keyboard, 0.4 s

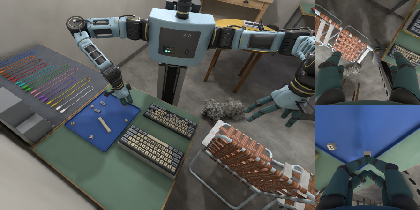R -134 631 541, 25 97 8, -29 0 96, 0, tips 18 -7 131, 19 6 131, -19 6 130, -19 -6 131. L 414 389 286, 0 100 0, -99 0 13, 112, tips 19 66 131, 19 -66 131, -19 -66 131, -19 66 131. Base. Camera 688, 4 77 64, 100 -6 0

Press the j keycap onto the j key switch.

R> d69 r10 s15 q41 thumb 0 4 -2 index 0 -6 -4 middle 0 -6 -4 ring 0 6 -4 L> s1
